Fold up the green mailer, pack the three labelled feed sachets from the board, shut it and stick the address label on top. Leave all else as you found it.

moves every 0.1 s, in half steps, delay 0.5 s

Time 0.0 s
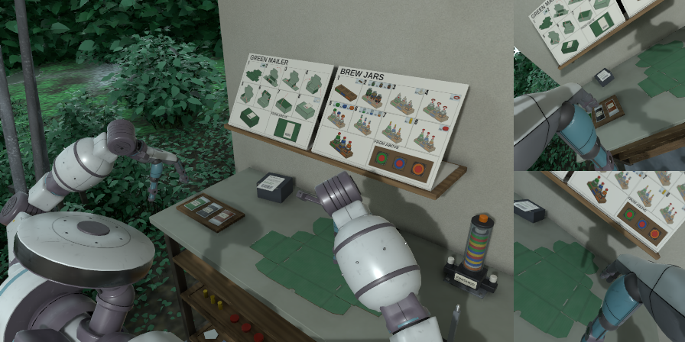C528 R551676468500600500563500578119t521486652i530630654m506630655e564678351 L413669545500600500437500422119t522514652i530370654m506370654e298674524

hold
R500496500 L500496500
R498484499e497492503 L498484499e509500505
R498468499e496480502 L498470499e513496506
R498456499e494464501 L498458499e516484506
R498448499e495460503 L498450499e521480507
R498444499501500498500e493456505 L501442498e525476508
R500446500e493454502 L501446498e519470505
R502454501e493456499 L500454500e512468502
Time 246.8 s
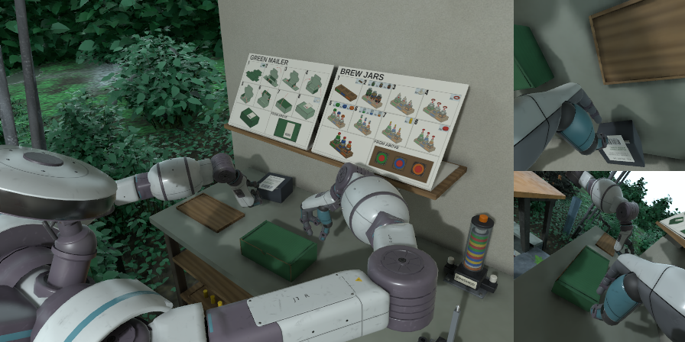C528 R533698510500600500427500568012t522535653i523581655m509554593e554635383 L485711600549534580482414547014t521466653i523418655m508445593e353669532

L509506520
L518510538
L520510542
L519504534
L517502527
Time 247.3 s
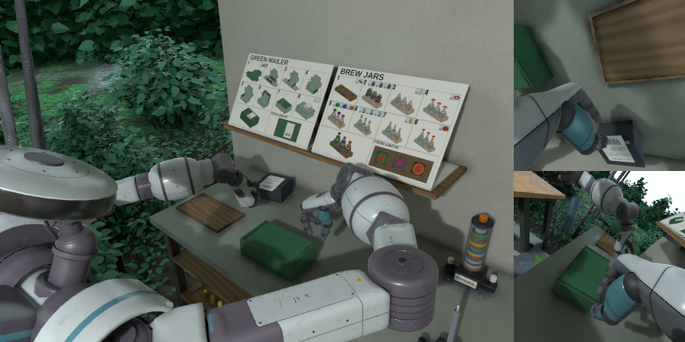C528 R533698510500600500427500568012t522535653i523581655m509554593e554635383 L486711600549534580482414547014t521466653i523418655m508445593e354669532

L515500526
L510500516
hold
hold
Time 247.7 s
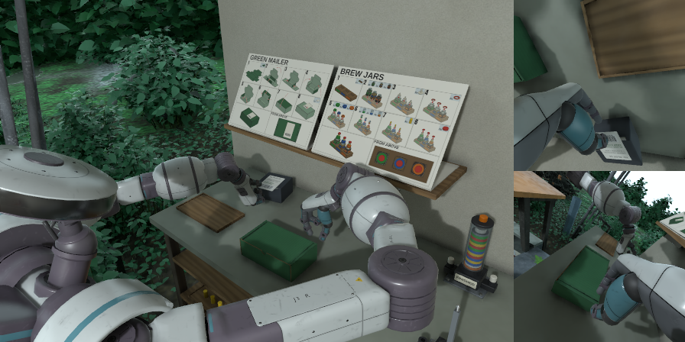C528 R533698510500600500427500568012t522535653i523581655m509554593e554635383 L488712606549534580482414548014t521466653i523418655m508445593e358669532

hold
hold
hold
hold
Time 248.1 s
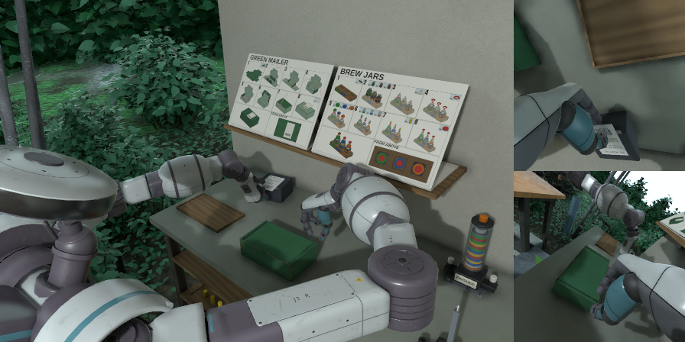C528 R533698510500600500427500568012t522535653i523581655m509554593e554635383 L491713611549534580482414548014t521466653i523418655m508445593e364669532

L498498499
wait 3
Lt500497500i500502500
Lt500494500i500505500
Lt500494500
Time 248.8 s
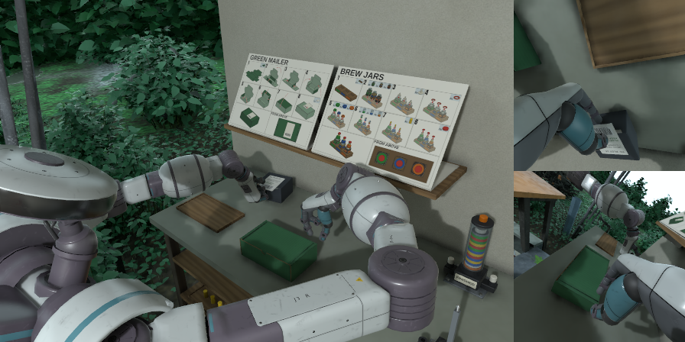C528 R533698510500600500427500568012t522535653i523581655m509554593e554635383 L491712611549534580482414547014t521466653i523418655m508445593e364669532

Lt500495500i500505500
Lt500495500i500505500
Lt500495500i501505500
Lt500495500i501505500
Lt500495500i501505500
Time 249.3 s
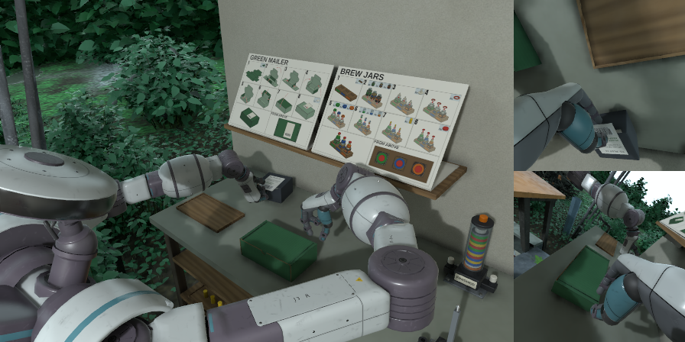C528 R533698510500600500427500568012t522535653i523581655m509554593e554635383 L491712611549534580482414547008t521462653i523421655m508445593e363669532

Lt500495500i500505500
Lt500495500i500505500
Lt500498499i500502499
L500500503t501492497i502508497m500500498
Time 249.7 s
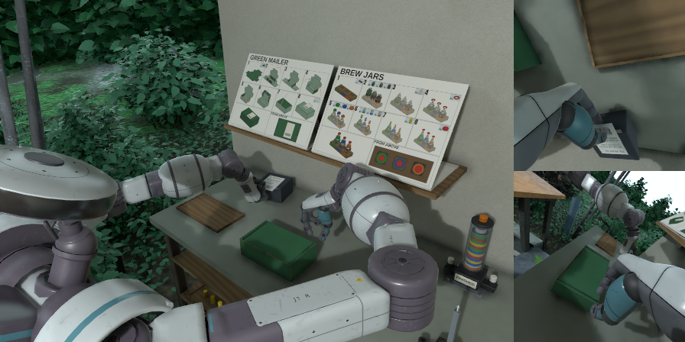C528 R533698510500600500427500568012t522535653i523581655m509554593e554635383 L491712611549534580482414547000t521456653i524427655m508445593e363669532

Lt501486495i502514495m500501496
Li502513495
Lm501500496
Li502513495m501500496
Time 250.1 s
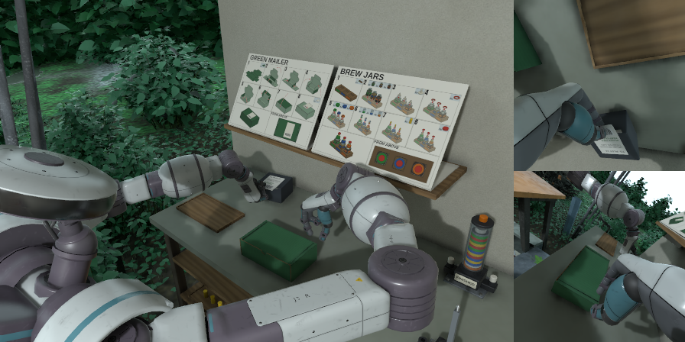C528 R533698510500600500427500568012t522535653i523581655m509554593e554635383 L491712611549534580482414547000t521451654i524432656m508445593e363669532

Lm500500496
Lt501493498i501507498m500500496
Lt502494498m500500496
Lm500500496
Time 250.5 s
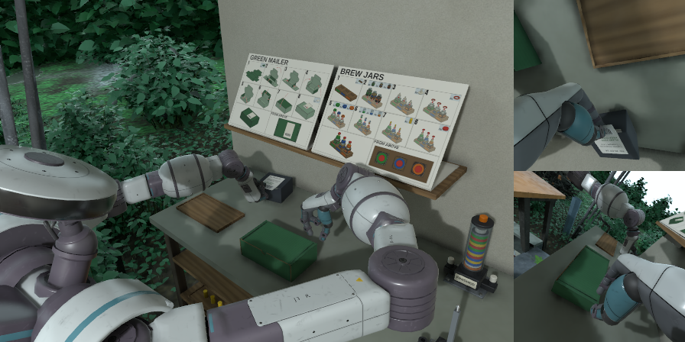C528 R533698510500600500427500568012t522535653i523581655m509554593e554635383 L491712611549534581482414547000t521449653i525433655m508446588e364669532

L499500502m500500496
L499492502495500503500
L500484500491500505500m500499498
L498478499486500507500t502491497i502509497
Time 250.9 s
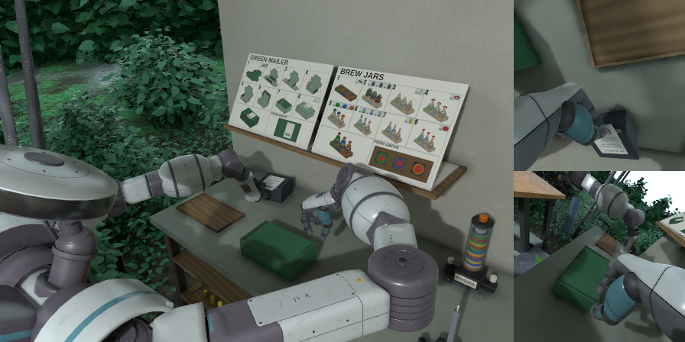C528 R533698510500600500427500568012t522535653i523581655m509554593e554635383 L491712611549534581482414547000t521449653i525433655m509446584e364669532

L498478496486500507500t502493498i501506498m500499499
L496472492491500505500
L493470489495500503500
L492472488495500503500
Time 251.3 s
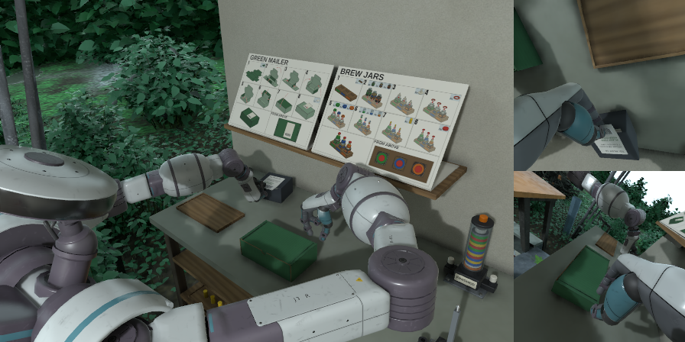C528 R533698510500600500427500568012t522535653i523581655m509554593e554635383 L491711611548536580483415549000t521450653i525433655m509446579e364668532

L491472485495500503500
L486464476
L478456467497500503500
L475450461495500503500t501492498i501507498e471474507
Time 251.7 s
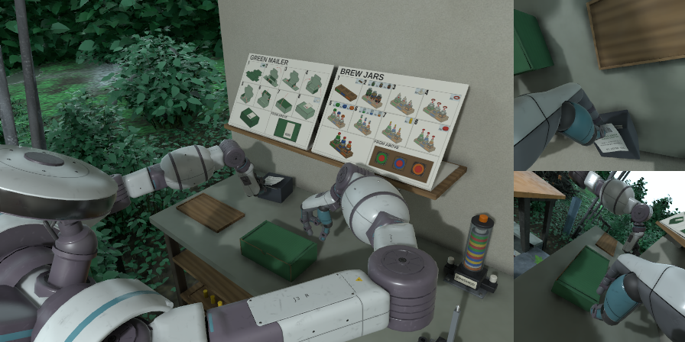C528 R533698510500600500427500568012t522535653i523581655m509554593e554635383 L490707610547544577486418556000t521450653i525434655m509444578e367665533

L479452457495500503500t502490497i502509497e472474505
L492470434496502502500t502489496i502511496e476486504
L509486411499504502500t502487495i502512495
L520496397499506502500t502486494i502514494
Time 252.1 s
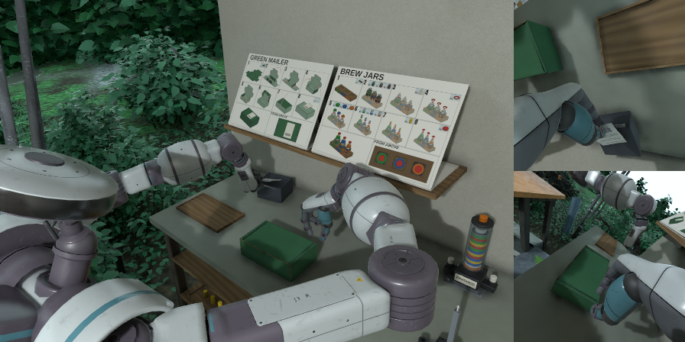C528 R534698510500600500427500568012t522535653i523581655m509554593e554635383 L488700606546547575488419558000t521450653i525434655m509444578e365662534

L523496394499508502500t502484494i502515494
L521496393497508500500
L520496394497506500500
L520496394499506502500
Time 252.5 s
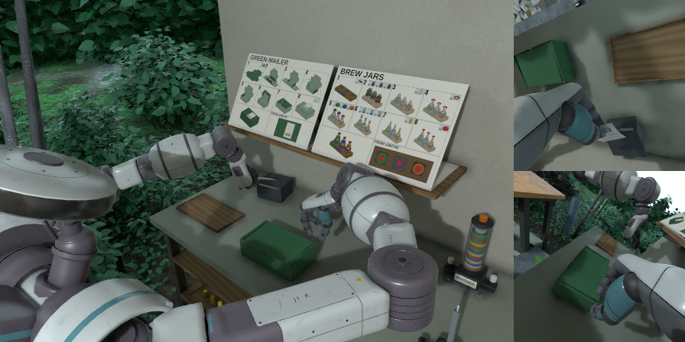C528 R533698510500600500427500568012t522535653i523581655m509554593e554635383 L485692594546550574490421560000t522449653i525434655m509444578e359658535

L523496394499508502500e516498500
L523496394497508500500t502487495i502513495
L521494396497508500500t503485495i503514495
L520496394497508503500i503515494
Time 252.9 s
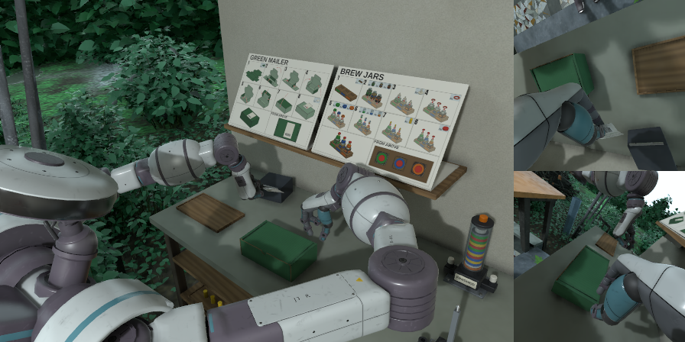C528 R533698510500600500427500568012t522535653i523581655m509554593e554635383 L489691572549550571493421561000t521449652i525434654m509444578e357659535

L520496394499506502500
L521496396499506502500
L520498397497506500500t502487495i501513495
L518506406497508500500t502489496i501511496
